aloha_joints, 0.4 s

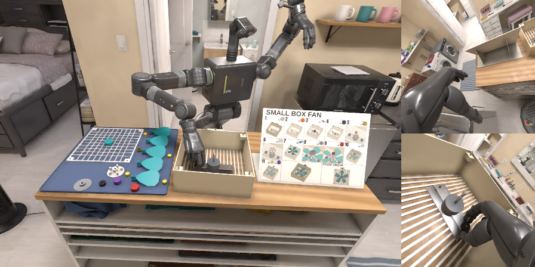R joints 119 79 -121 109 71 -52 38, 484 -398 37, 0 -1 -100, 100 -1 0, 29, tips 15 25 124, 24 69 126, 6 69 126, -10 40 66, -22 39 60. L joints 17 135 47 105 133 -92 43, 262 239 442, 0 0 -100, -100 0 0, 96, tips 15 12 123, 21 -106 124, 4 -106 125, -13 -107 122, -28 -104 102. Torso joints 272. Base. Camera 1128 -680 640, -76 35 -55, 40 92 3
[0.300, 2.364, 0.822, 1.826, 2.324, -1.605, 0.747, 1.00, 0.015, 0.012, 0.123, 0.021, -0.106, 0.124, 0.004, -0.106, 0.125, -0.013, -0.107, 0.122, -0.028, -0.104, 0.102, 2.080, 1.387, -2.111, 1.906, 1.233, -0.904, 0.655, 0.30, 0.015, 0.025, 0.124, 0.024, 0.069, 0.126, 0.006, 0.069, 0.126, -0.010, 0.040, 0.066, -0.022, 0.039, 0.060, 0.272, 0.000, 0.000, 0.000]

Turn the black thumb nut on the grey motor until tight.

[0.300, 2.365, 0.823, 1.826, 2.324, -1.605, 0.747, 1.00, 0.015, 0.012, 0.123, 0.021, -0.106, 0.124, 0.004, -0.106, 0.125, -0.013, -0.107, 0.122, -0.028, -0.104, 0.102, 2.079, 1.387, -2.110, 1.906, 1.234, -0.905, 0.658, 0.17, 0.015, 0.030, 0.124, 0.024, 0.061, 0.125, 0.006, 0.061, 0.125, -0.010, 0.040, 0.066, -0.021, 0.039, 0.059, 0.272, 0.000, 0.000, 0.000]
